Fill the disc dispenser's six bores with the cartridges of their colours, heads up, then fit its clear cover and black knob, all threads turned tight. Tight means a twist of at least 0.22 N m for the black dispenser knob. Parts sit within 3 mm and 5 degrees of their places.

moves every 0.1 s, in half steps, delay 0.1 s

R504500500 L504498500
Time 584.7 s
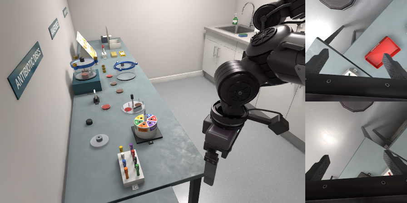C532 R578578391500600500441500419110e646511423 L536595329500600500441500419110e564514258

B501499500
B505495501
R504498502 B510489502
B516484503
B521479504
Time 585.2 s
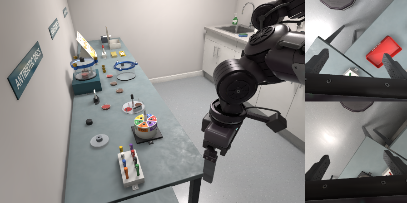C532 R577578393500600500441500419110e645511426 L536595332500600500441500419110e564514261

B525474505
B529470506
B533466507
B537463508
B540460508
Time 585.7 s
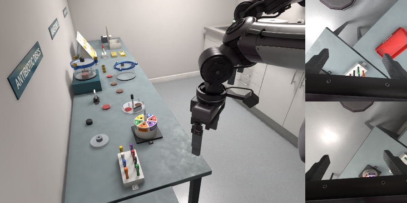C532 R572578415500600500443500418110e640511447 L532595353500600500443500418110e562514281

B543457509
B545454509
B547452510
L504498502 B548452510
B549451510
